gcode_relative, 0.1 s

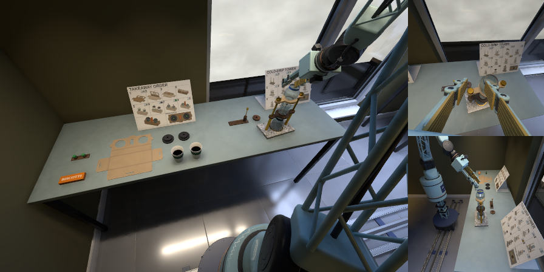R 692 -435 397, 63 -15 -76, -26 -97 -2, 56. Base. Camera 56 191 847, 64 -16 -75, -24 -97 0

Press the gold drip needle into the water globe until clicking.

G91 G1 X2.1 Y16.4 Z-2.8 A0.4 B1.1 C-2.3 S55.8
